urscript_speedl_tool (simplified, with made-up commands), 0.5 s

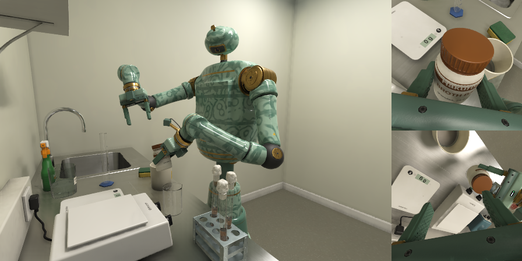R -240 84 844, 25 93 -28, 96 -27 -3, 79. L -132 233 768, -63 68 37, 53 3 85, 62. Camera 406, 0 15 99, 100 0 0

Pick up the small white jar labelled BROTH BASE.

right: speedl(in_tool([0.000, 0.001, 0.000, 0.00, 0.00, 0.01]), a=5)
right: rq_move(72)
left: speedl(in_tool([0.111, -0.018, 0.093, -0.40, -0.14, 0.30]), a=5)
left: rq_move(136)
